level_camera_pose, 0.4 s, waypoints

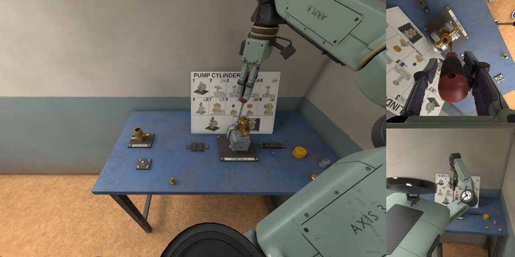R 177 229 430, -1 100 -1, -62 -1 -78, 46. Base. Camera 532, 0 69 73, 100 0 0
R544557358499600499438499422046 B500500500

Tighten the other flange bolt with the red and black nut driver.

R544557358499600500523500403046
